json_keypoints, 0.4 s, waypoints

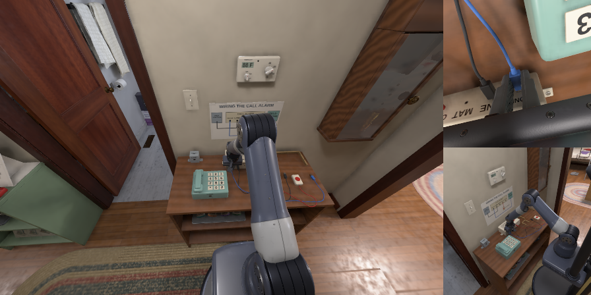R 603 58 44, 19 0 -98, -1 100 0, 14. Base. Head -3 44. Camera 22 150 788, 72 -4 -69, -5 -100 0
{"arm": {"points": [580.3, 58.2, 162.2, 603.2, 41.3, 44.4, 602.9, 75.0, 44.3]}, "base": [0.0, 0.0, 0.000], "head": [-0.051, 0.766]}

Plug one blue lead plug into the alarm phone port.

{"arm": {"points": [589.9, 57.3, 161.9, 614.3, 47.2, 44.4, 614.2, 67.2, 44.3]}, "base": [0.1, 0.0, 0.000]}
